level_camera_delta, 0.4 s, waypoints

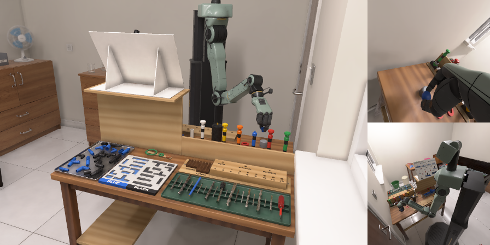R 443 559 1431, 0 100 -1, 18 -1 -98, 11, tips 20 34 148, 21 76 150, 8 52 84, -13 48 75. Base. Camera 642, 1 35 94, 100 -2 0

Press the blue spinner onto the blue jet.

R469442436501500501489t500511497i501490497m500500493r500501495 B500500500
